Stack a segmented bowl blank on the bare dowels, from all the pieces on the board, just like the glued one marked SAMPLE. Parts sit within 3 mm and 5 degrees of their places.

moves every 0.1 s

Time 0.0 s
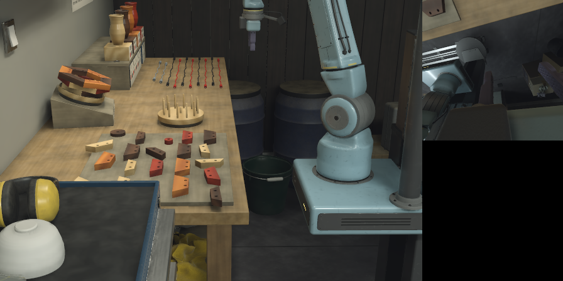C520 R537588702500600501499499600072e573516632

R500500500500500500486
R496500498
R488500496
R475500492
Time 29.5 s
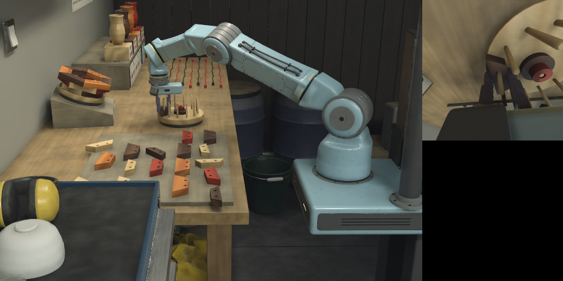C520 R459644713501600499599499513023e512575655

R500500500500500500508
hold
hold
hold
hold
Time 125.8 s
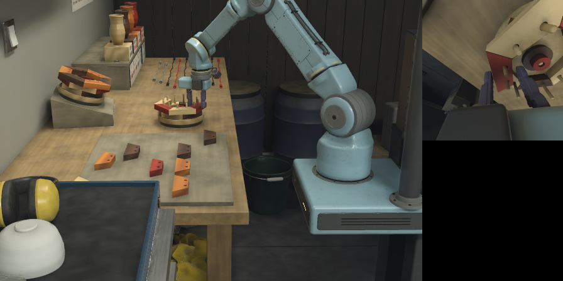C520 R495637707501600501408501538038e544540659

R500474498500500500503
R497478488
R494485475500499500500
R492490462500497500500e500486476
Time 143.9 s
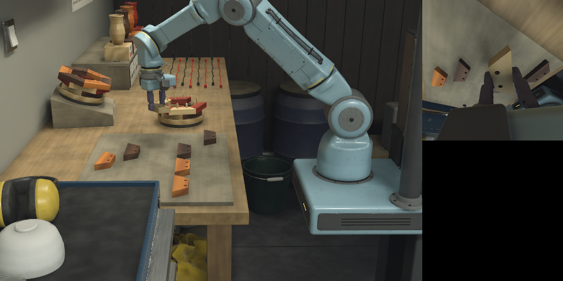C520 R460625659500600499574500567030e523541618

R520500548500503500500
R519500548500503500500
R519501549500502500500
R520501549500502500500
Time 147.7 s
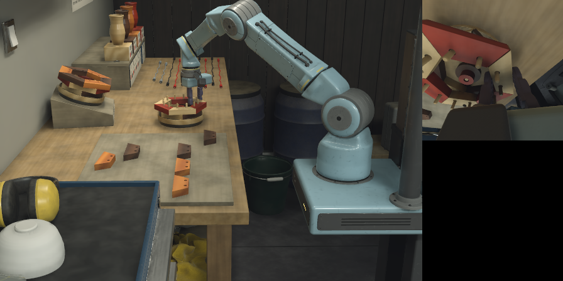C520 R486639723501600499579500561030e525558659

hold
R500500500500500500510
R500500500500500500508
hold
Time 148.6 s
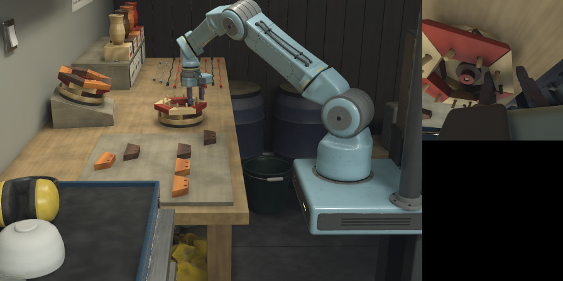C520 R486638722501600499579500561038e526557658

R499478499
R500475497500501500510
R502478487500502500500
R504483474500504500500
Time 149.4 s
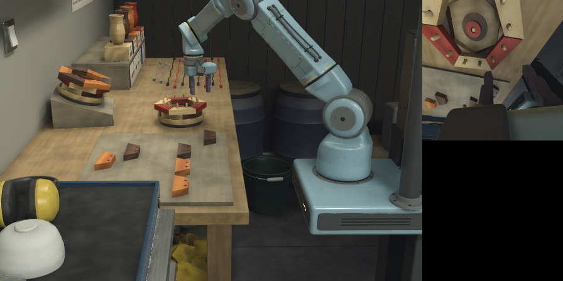C520 R489625701500600499589500545048e531540640

R508500449500516499500e506480459
R509501448500516499500e507483459
R508503449500515500500e509485463
R509506450500515500500
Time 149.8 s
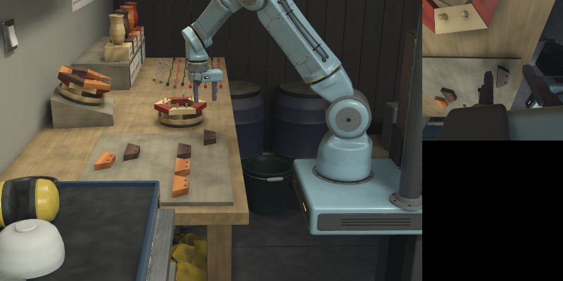C520 R493625678500600500597500522048e535532623

R508512453500515499500
R507517457500514499500
R505521467500509500500
R504522479500505500500
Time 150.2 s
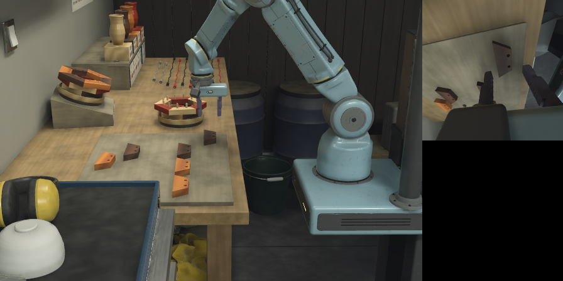C520 R496632660500600500600500503048e537529612

R502519490
R501513496
R500506499500500500500
R500502500
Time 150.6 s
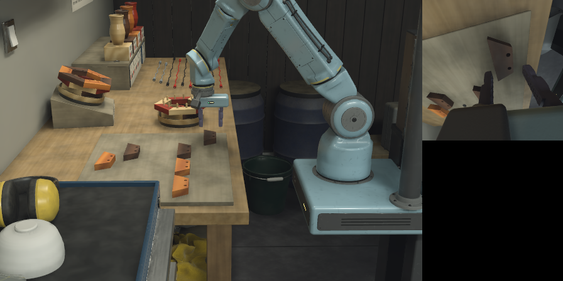C520 R497638657500600500600500501048e534531611

hold
hold
R500504500
R500508501
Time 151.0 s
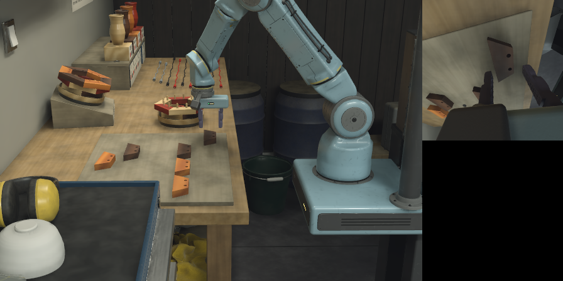C520 R497639657500600500600500501048e534531611

R500512501
R501513501
R500514500
R500513500
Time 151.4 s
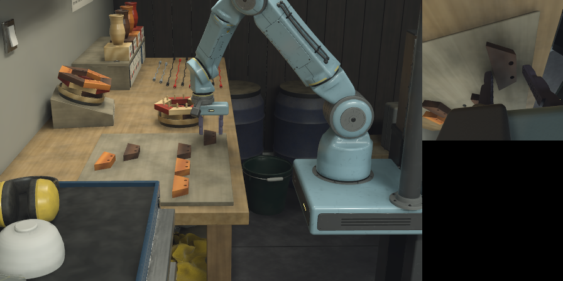C520 R497644658500600500600500501048e531534613

R501511500
R502508500500500500460
R501505500500500500460
R500502500500500500460
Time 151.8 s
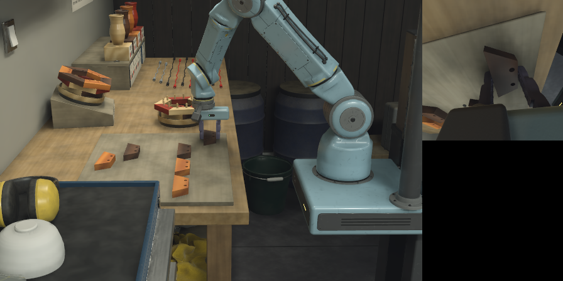C520 R497648658500600500600500501038e529536614

R500501500500500500462
hold
hold
hold
hold
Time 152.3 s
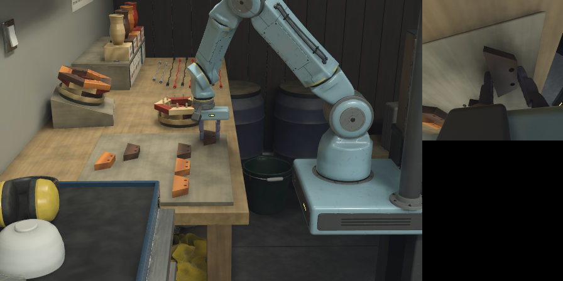C520 R497648658500600500600500501037e529536614

R500493500
R500484500
R499472502500497500500
R497465504500492500500
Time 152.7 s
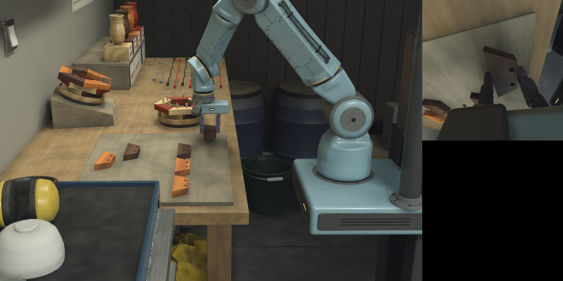C520 R497642658500600500600500503037e532532612

R492464510500484500500
R487469517500476500500
R479476526500470499500
R474482532500468500500
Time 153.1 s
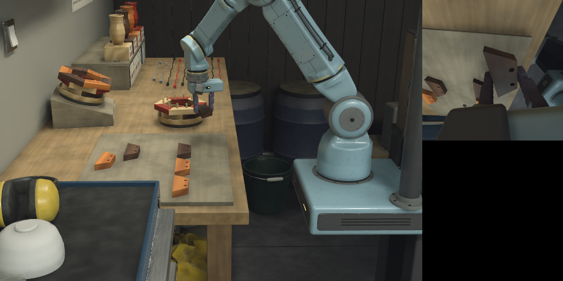C520 R491628665501600500593499536037e537529617

R471490537500466500500
R469496540500465500500
R469501540500465500500
R469502539500466500500
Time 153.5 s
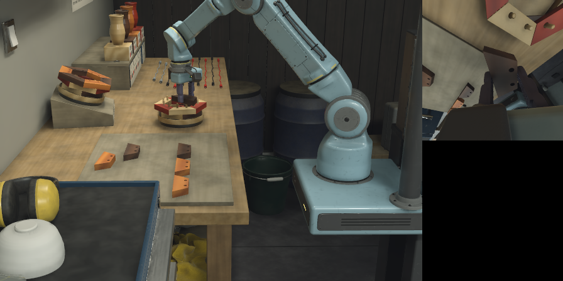C520 R478625682502600501562499578037e530537631

R473505533500475501500
R478507527500483501500
R486508518500491501500
R493508509
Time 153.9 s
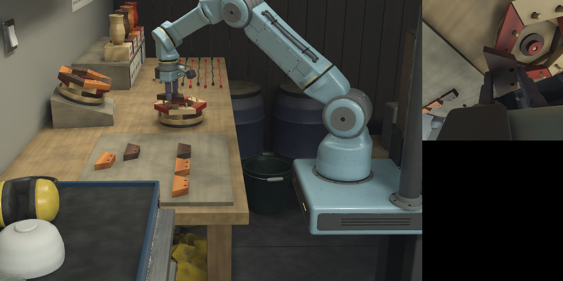C520 R469627694501600501538499593037e525547642

R497505502
R499502501
hold
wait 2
R500501499
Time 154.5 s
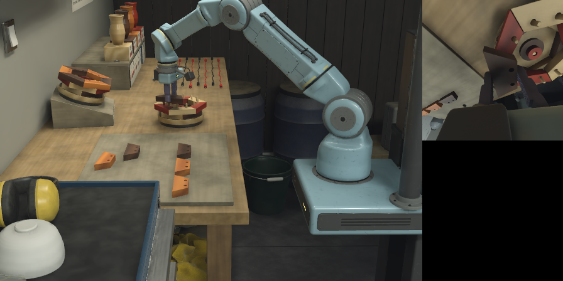C520 R468629695501600501538499593037e524548643

R499502499
R499504499
R499505500
R500506500
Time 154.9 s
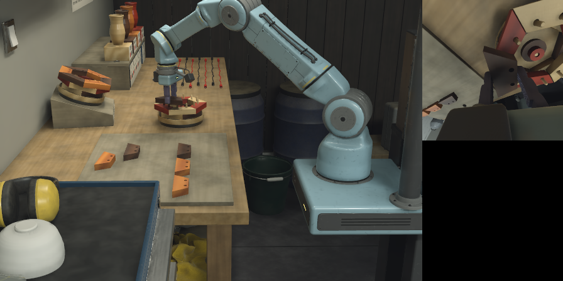C520 R468630694501600501538499592037e523549643

R500506500
R500506500
R500505500
R500505500
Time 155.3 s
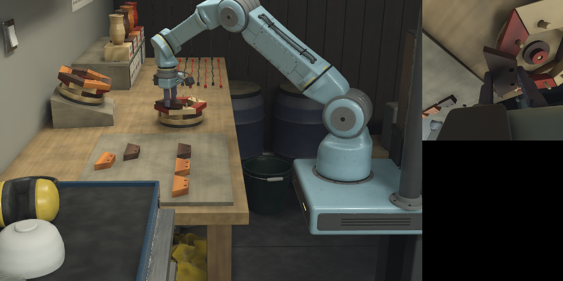C520 R468633695501600501538499592037e523550643

R500505500
R500505500
hold
hold
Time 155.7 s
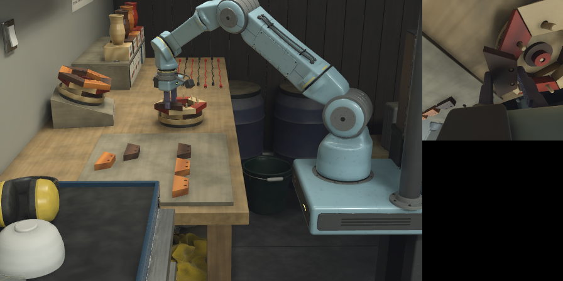C520 R467635695500600501538499592037e522551643

hold
R500500500500500500510
R500500500500500500508
hold
hold
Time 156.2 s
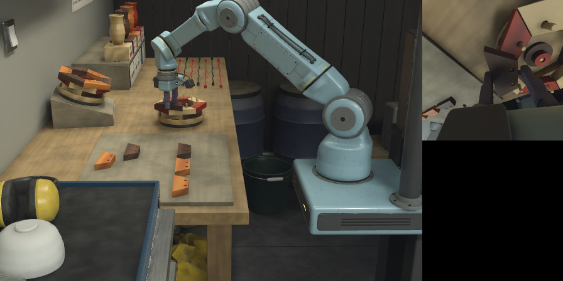C520 R467635695500600501538499592045e522551643

hold
hold
R500493499
R499486497500500500503
R496482492
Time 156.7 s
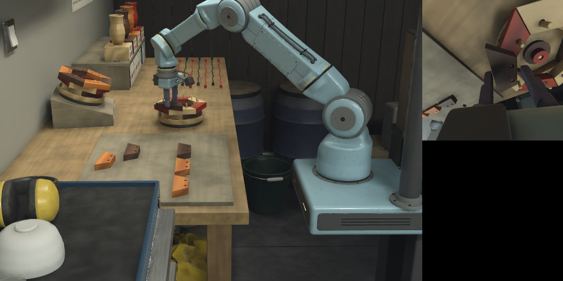C520 R467632694500600501538499592046e523549643

R492483486500502500500
R486486474500507500500
R481490463500512500500
R479494459500516500500
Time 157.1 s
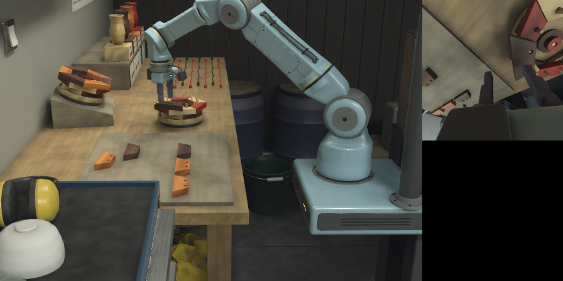C520 R463626686500600501545499589048e522547635

R480497460500518500500
R481498462500518500500e489503472
R480499461500518500500e489504472
R480499461500518500500e490505474
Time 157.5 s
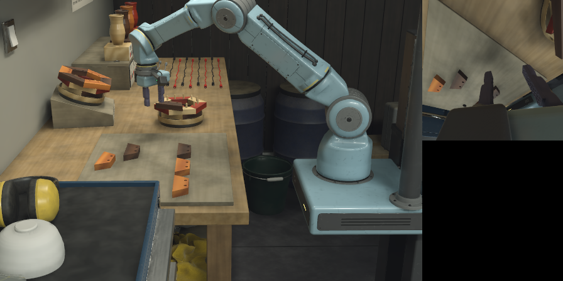C520 R453625666500600501569499572048e518547623

R481499463500518500500e491506476
R480500462499518500500e490508476
R480501462499518500500
R481501462500518500500
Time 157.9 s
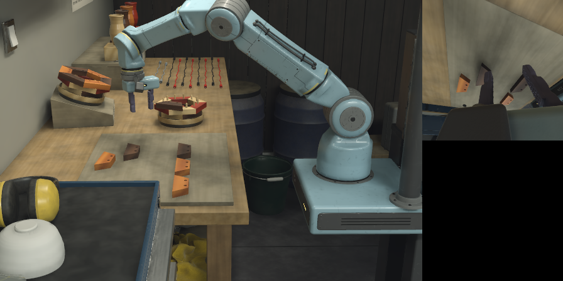C520 R446624651500600500585500553048e514551612

R481502462500518500500
R481502463500518500500
R481504463500518500500
R480506462500518500500
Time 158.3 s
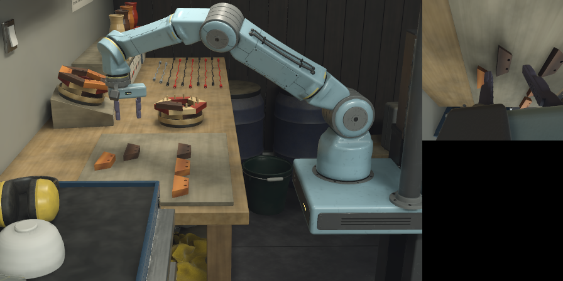C520 R437625634500600500596499527048e510556602

R480508462500518500500
R481512462500518500500
R481515463500516501500
R484520470500511501500
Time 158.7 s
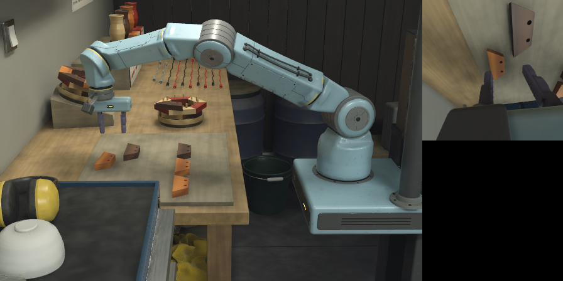C520 R428630615500600500600500498048e506566594

R489523479500507500500
R494519488
R497513495
R500506500
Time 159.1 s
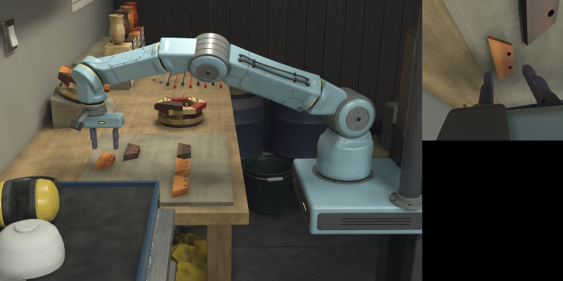C520 R425638609500600500600500491048e503572591

hold
R500500500
hold
hold
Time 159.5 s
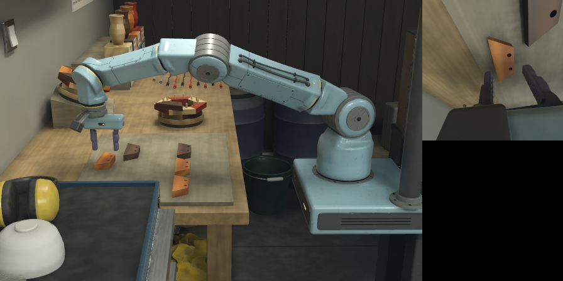C520 R425639609500600500600500491048e503572591

R501504501
R501508501
R501511501
R501513501
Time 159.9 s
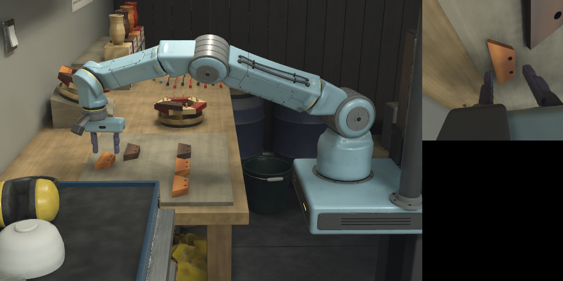C520 R425642609500600500600500492048e503573590

R501513500
R500512500
R501510500
R502508500500500500460
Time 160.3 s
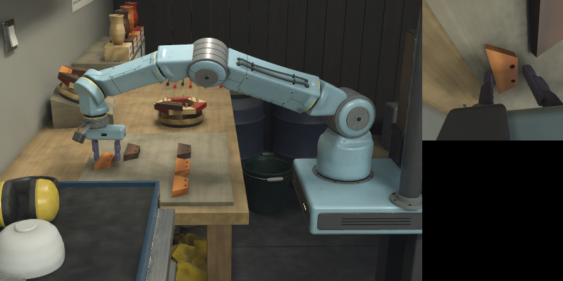C520 R425647610500600500600500492048e502575590

R502505499500500500460
R500502500500500500460
R500501500500500500460
hold
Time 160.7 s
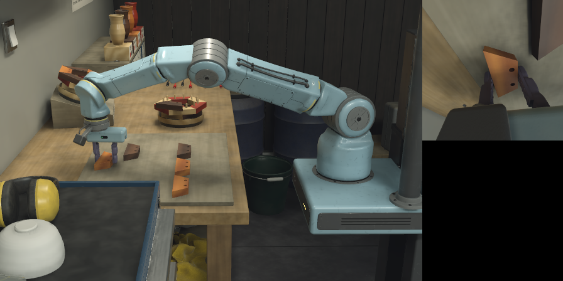C520 R426648610500600500600500492037e502575590

hold
hold
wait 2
R500494500
R500486501
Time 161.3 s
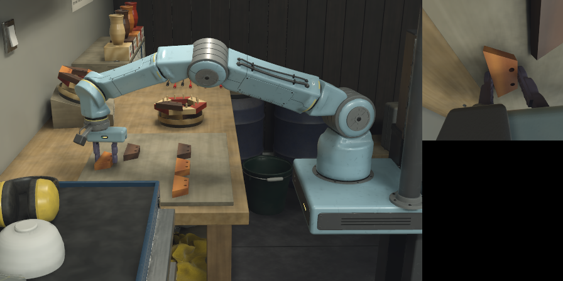C520 R426648609500600500600500492037e502575590

R500474503
R502466507
R505465518500499500500
R509469531500498500500
